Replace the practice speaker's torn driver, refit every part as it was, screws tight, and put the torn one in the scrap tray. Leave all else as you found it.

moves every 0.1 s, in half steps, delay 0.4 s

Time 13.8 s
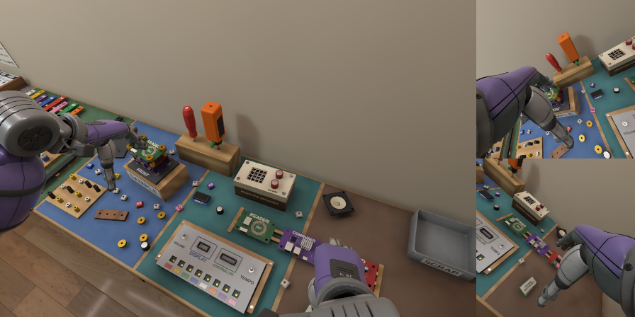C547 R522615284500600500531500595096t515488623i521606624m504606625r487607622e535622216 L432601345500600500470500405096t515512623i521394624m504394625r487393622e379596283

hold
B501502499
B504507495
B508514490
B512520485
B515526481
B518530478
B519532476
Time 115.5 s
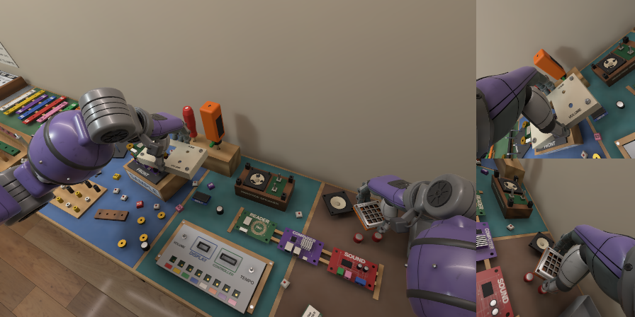C547 R567636326499600500487500599055t516510624i524580625m507580625r490543556e541600237 L453609359489599508453501412075t514497625i521407626m503408625r487409621e382599328

R500500500500500500500
hold
R498502500
R488514502
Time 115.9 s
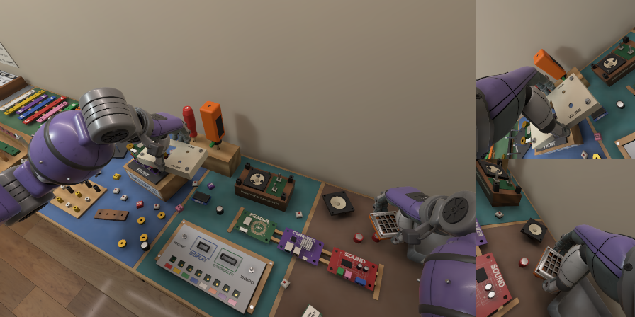C547 R572639323500600500494500600055t516510624i524580625m507580625r490543556e541601236 L453609359488599508453501412075t514497625i521407626m503408625r487409621e382599328

R476526501500502500500
R470532500500504498500
R470530500
R480526501
R490522499500502500500
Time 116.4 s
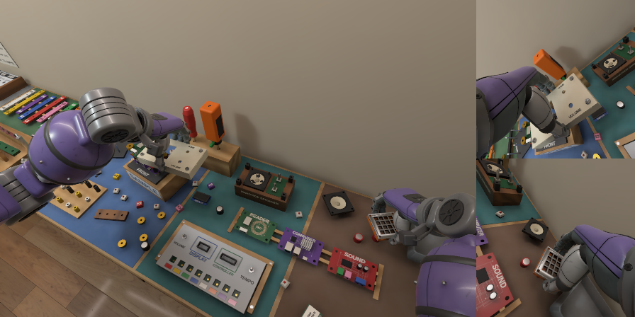C547 R569642323500600500494500600055t516510624i524580625m507580625r490543556e540602235 L453609359488599508453501412075t514497625i521407626m503408625r487409621e382599328

R496518501
R498516500
R498510500
hold
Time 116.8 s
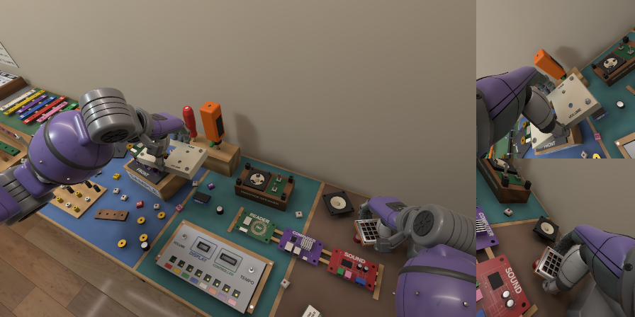C547 R565647323501600500496500600055t516510624i524580625m507580625r490543556e537605233 L453609359488599508453501412075t514497625i521407626m503408625r487409621e382599328

R500500500
hold
Rt500512499i499495499m500495499
Rt500504500i500498500m500498500
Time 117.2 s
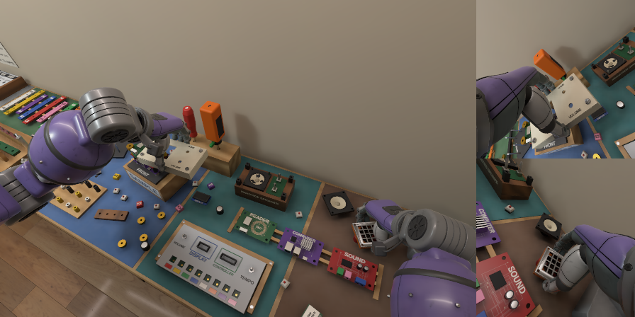C547 R564650323501600500496500600055t516510624i524581625m507581625r490543556e536606233 L453609359488599508453501412075t514497625i521407626m503408625r487409621e382599328

Rt500499500i500501500m500501500
Rt500499500i500501500m500501500
Rt500498500i500502500m500502500
Rt500498500i500502500m500502500
Rt500495500i500506500m500506500r500499501
Rt500497500r500499505
Rr500497506
Rr500498507
Rt499501500r500499505
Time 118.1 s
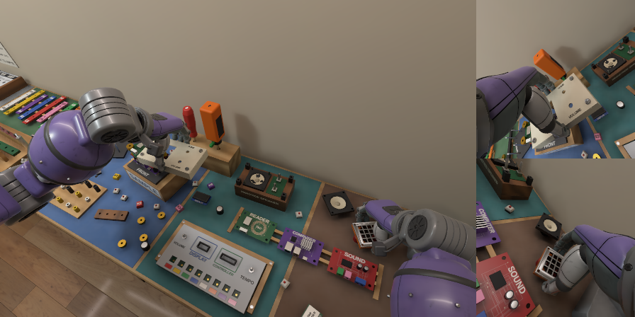C547 R564650323501600500496500600061t516507624i524583625m507583625r490543556e537606233 L453609359488599508453501412075t514497625i521407626m503408625r487409621e382599328

hold
Rr500500502
hold
hold
